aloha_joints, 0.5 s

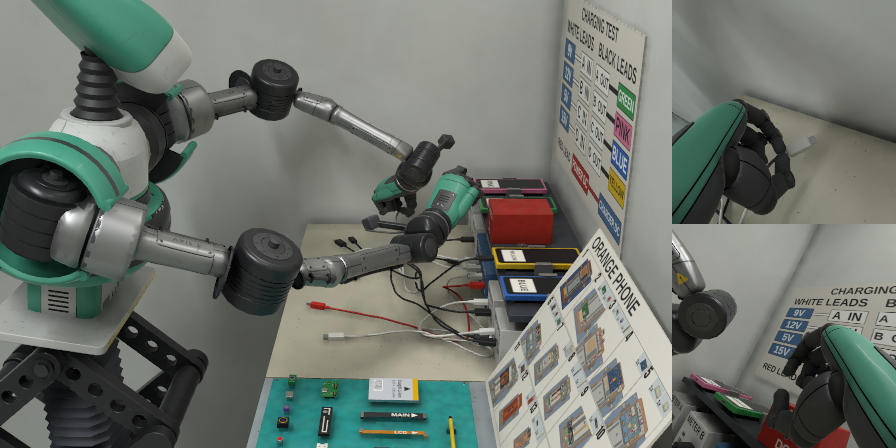R joints 74 -10 -83 43 -132 -24 -156, 616 300 188, 39 83 -40, 27 31 91, 7, tips 17 31 106, 18 63 107, 6 43 74, -10 40 66, -21 39 60. L joints 108 53 -125 74 -109 99 -12, 507 527 64, 18 33 -93, 77 -63 -8, 0, tips 18 -45 106, 19 -59 107, 7 -45 62, -11 -43 56, -22 -42 50. Torso joints 228. Base. Camera 503 -1185 714, -8 93 -36, 100 8 -2
[1.881, 0.930, -2.184, 1.292, -1.894, 1.726, -0.208, 0.00, 0.018, -0.045, 0.106, 0.019, -0.059, 0.107, 0.007, -0.045, 0.062, -0.011, -0.043, 0.056, -0.022, -0.042, 0.050, 1.298, -0.167, -1.445, 0.757, -2.301, -0.421, -2.729, 0.07, 0.017, 0.031, 0.106, 0.018, 0.063, 0.107, 0.006, 0.043, 0.074, -0.010, 0.040, 0.066, -0.021, 0.039, 0.060, 0.228, 0.000, 0.000, 0.000]

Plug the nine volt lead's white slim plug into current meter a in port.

[1.835, 1.115, -2.140, 1.335, -2.276, 1.240, -0.736, 0.00, 0.022, -0.064, 0.092, 0.022, -0.041, 0.096, 0.007, -0.045, 0.063, -0.011, -0.043, 0.056, -0.021, -0.042, 0.050, 1.298, -0.170, -1.449, 0.749, -2.302, -0.426, -2.724, 0.07, 0.017, 0.031, 0.106, 0.017, 0.062, 0.108, 0.006, 0.043, 0.075, -0.010, 0.040, 0.066, -0.021, 0.039, 0.060, 0.229, 0.000, 0.000, 0.000]
